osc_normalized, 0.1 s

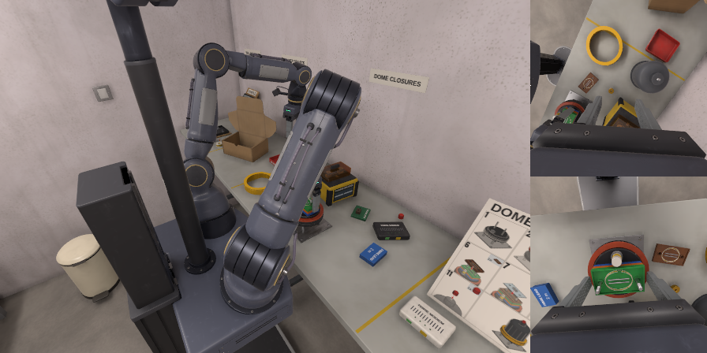R 375 39 973, 0 1 -100, 0 100 1, 100. L 483 259 1131, -5 10 -99, 91 42 -1, 60. Base. Camera -82 -534 1548, 39 74 -54, 86 -50 -7

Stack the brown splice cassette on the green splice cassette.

[0.000, 0.000, 0.051, 0.000, 0.000, 0.000, -0.82, -0.020, -0.016, -0.044, -0.002, 0.002, 0.028, -0.81, 0.000, 0.000, 0.000]
